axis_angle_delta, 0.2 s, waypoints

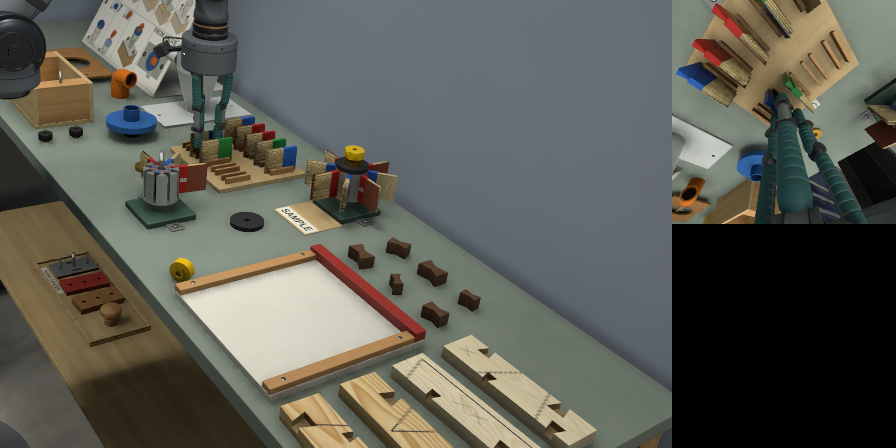R 582 10 51, 0 0 -100, -2 -100 0, 29. Base. Camera -134 -1292 685, 56 68 -47, 81 -58 12

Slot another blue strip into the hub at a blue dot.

position: 0.0 0.0 -0.2; gripper: 0.9
base: 0.0 0.0 0.0
